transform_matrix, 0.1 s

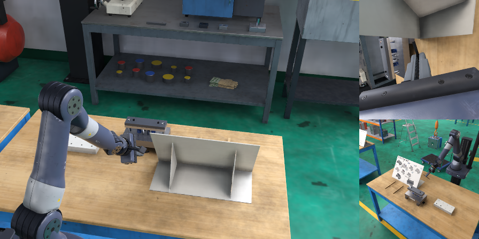R 550 -192 970, 66 -30 -69, -75 -20 -63, 5. Base. Camera -649 -499 1969, 82 10 -56, 14 -99 2
matrix: -0.052 -0.749 0.661 0.550 -0.932 -0.201 -0.300 -0.192 0.357 -0.632 -0.688 0.970; gripper: 0.005
base: 0.000 0.000 0.000

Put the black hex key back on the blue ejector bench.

matrix: 0.082 -0.842 0.534 0.516 -0.945 -0.236 -0.228 -0.225 0.318 -0.485 -0.815 0.941; gripper: 0.000
